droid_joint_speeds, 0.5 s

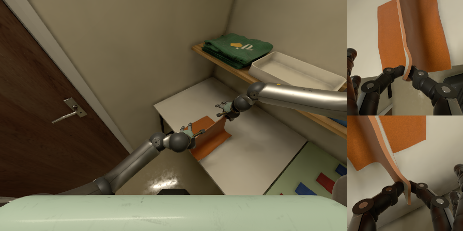R joints 89 55 -111 101 -54 -25 108, 600 -337 931, 41 -8 -91, 84 41 34, 0, tips 0 -10 144, 23 78 145, 0 7 148, -23 78 145. L joints 14 10 -49 115 -42 -78 115, 435 -106 929, 47 -36 -80, -87 -37 -34, 0, tips 0 10 146, 23 -78 145, 0 -6 147, -23 -78 145. Torso joints 825. Base. Head 0 53. Camera 129 -2 1544, 61 0 -80, 0 -100 0

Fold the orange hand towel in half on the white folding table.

[-0.05, -0.25, -0.01, -0.23, -0.05, -0.02, -0.05, 1.00, 0.000, 0.000, 0.000, 0.000, 0.000, 0.000, 0.000, 0.000, 0.000, 0.000, 0.000, 0.000, -0.07, -0.04, 0.22, -0.12, -0.06, 0.12, -0.05, 1.00, 0.000, 0.000, 0.000, 0.000, 0.000, 0.000, 0.000, 0.000, 0.000, 0.000, 0.000, 0.000, 0.000, 0.000, 0.000, 0.000, 0.00, 0.00]
